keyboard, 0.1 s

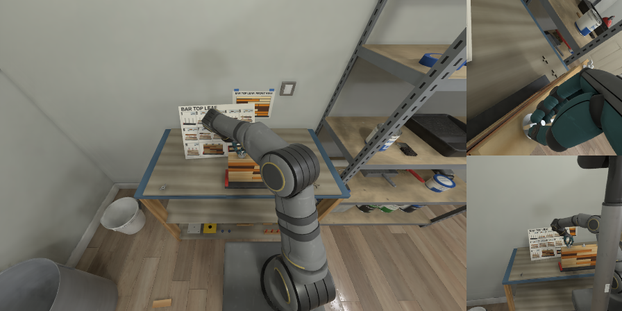R 33 488 481, 0 100 0, 96 0 27, 5, tips 10 29 103, 17 40 101, 4 54 105. Base. Head 0 47. Camera 712, 0 73 68, 100 0 0

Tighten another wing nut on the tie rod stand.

> d1 e7 x5 thumb 0 -2 1 index 0 2 1 middle 0 1 1
